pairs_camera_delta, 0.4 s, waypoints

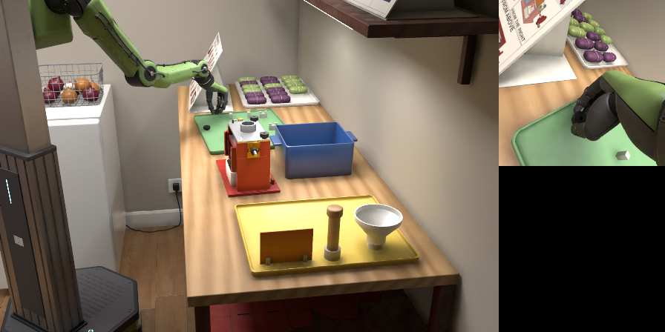R -134 -231 2300, 1 91 41, 71 -29 64, 18, tips 15 27 125, 24 58 126, 6 61 126, -10 40 61. Base. Camera 763, -1 -91 -40

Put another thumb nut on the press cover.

position x=+33 y=-32 z=-52 rotation rx=-1.7 ry=+7.5 rz=+5.2 grip=-15 thumb thumb_x=+1 thumb_y=+19 thumb_z=-5 index index_x=-2 index_y=-7 index_z=-3 middle middle_x=-1 middle_y=-10 middle_z=-4 ring ring_x=+0 ring_y=+1 ring_z=-4
